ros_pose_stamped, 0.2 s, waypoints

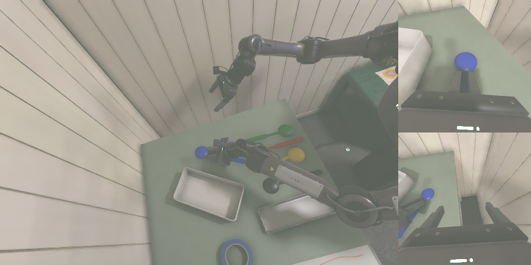R 682 -309 132, 67 6 -74, 9 -100 0, 100. L 738 -99 16, 68 -28 -68, -38 -92 0, 15. Camera 647 253 879, 14 -48 -87, -97 9 -20
right_pose: {position: {x: 0.6823, y: -0.3088, z: 0.1316}, orientation: {x: -0.932, y: -0.041, z: -0.359, w: 0.017}}
right_gripper: {position: 0.1004}
left_pose: {position: {x: 0.7384, y: -0.0986, z: 0.0155}, orientation: {x: 0.898, y: -0.178, z: 0.393, w: 0.079}}
left_gripper: {position: 0.0154}

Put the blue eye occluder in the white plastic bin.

right_pose: {position: {x: 0.6828, y: -0.3087, z: 0.1313}, orientation: {x: -0.932, y: -0.041, z: -0.359, w: 0.017}}
left_pose: {position: {x: 0.7385, y: -0.0989, z: 0.0134}, orientation: {x: 0.899, y: -0.179, z: 0.392, w: 0.079}}
left_gripper: {position: 0.0000}
